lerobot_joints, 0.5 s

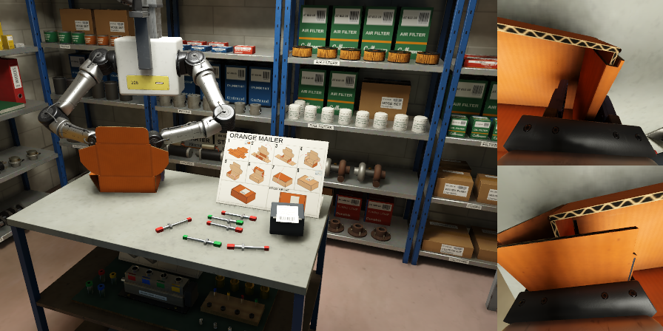R joints 46 30 -73 97 52 -87 56, 462 -122 39, 0 0 -100, -10 100 0, 67. L joints 54 30 -86 100 56 -82 77, 440 103 39, -1 1 -100, -10 100 1, 40. Torso joints 482. Base. Camera 1986 533 759, -92 -1 -39, -2 100 2
{"right_j1.pos": 45.7, "right_j2.pos": 30.2, "right_j3.pos": -73.2, "right_j4.pos": 96.9, "right_j5.pos": 52.1, "right_j6.pos": -87.0, "right_j7.pos": 56.4, "right_grip.pos": 72, "left_j1.pos": 53.5, "left_j2.pos": 30.1, "left_j3.pos": -86.3, "left_j4.pos": 99.8, "left_j5.pos": 56.4, "left_j6.pos": -81.7, "left_j7.pos": 76.8, "left_grip.pos": 43, "t1.pos": 481.6, "forward.pos": 0.0, "left.pos": 0.0, "turn_left.pos": 0.0}

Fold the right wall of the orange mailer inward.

{"right_j1.pos": 49.1, "right_j2.pos": 26.9, "right_j3.pos": -79.9, "right_j4.pos": 95.8, "right_j5.pos": 46.0, "right_j6.pos": -98.3, "right_j7.pos": 62.9, "right_grip.pos": 43, "left_j1.pos": 56.4, "left_j2.pos": 25.9, "left_j3.pos": -91.1, "left_j4.pos": 96.9, "left_j5.pos": 54.9, "left_j6.pos": -94.6, "left_j7.pos": 79.4, "left_grip.pos": 43, "t1.pos": 480.8, "forward.pos": 0.0, "left.pos": 0.0, "turn_left.pos": 0.0}
